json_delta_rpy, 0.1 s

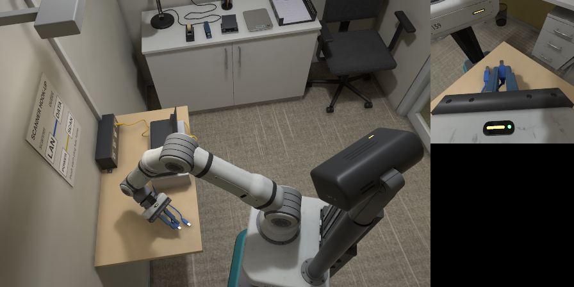R 450 71 51, -74 34 -58, 41 91 1, 12. Base. Camera 125 447 1246, 17 -53 -83, -98 -21 -7

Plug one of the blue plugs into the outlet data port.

{"arm": {"grip": 0.00}}
